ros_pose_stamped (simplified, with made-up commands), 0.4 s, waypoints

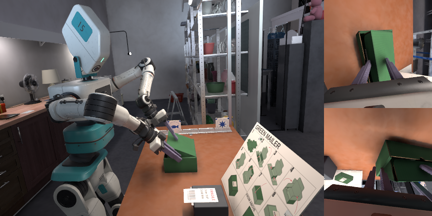R 501 -103 90, 64 23 -73, -15 97 17, 17. L 460 30 121, 50 0 -87, 87 1 50, 55. Base. Camera 550 -1011 552, -11 97 -23, 99 10 -8
right_pose: {position: {x: 0.5005, y: -0.1031, z: 0.0896}, orientation: {x: -0.042, y: 0.929, z: 0.110, w: 0.352}}
right_gripper: {position: 0.0166}
left_pose: {position: {x: 0.4604, y: 0.0304, z: 0.1207}, orientation: {x: 0.680, y: 0.686, z: 0.182, w: 0.184}}
left_gripper: {position: 0.0552}
base: {forward: 0.0000, left: 0.0000, turn_left: 0.000}

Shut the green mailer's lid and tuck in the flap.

right_pose: {position: {x: 0.4984, y: -0.1074, z: 0.1076}, orientation: {x: -0.055, y: 0.935, z: 0.094, w: 0.339}}
right_gripper: {position: 0.0163}
left_pose: {position: {x: 0.4538, y: 0.0320, z: 0.1061}, orientation: {x: 0.686, y: 0.695, z: 0.154, w: 0.151}}
left_gripper: {position: 0.0643}
